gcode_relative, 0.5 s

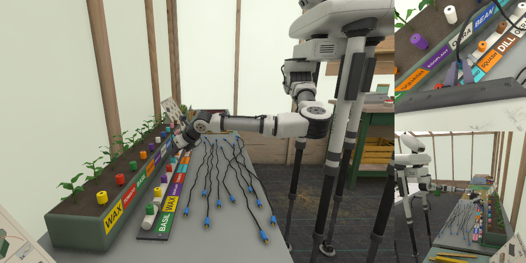R 803 198 92, 60 -41 -69, -57 -82 -1, 12. Base. Camera 630 975 413, 9 -96 -28, -100 -8 -2

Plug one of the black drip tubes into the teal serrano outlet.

G91 G1 X0.0 Y-0.5 Z-11.4 A0.7 B1.4 C0.1 S0.0
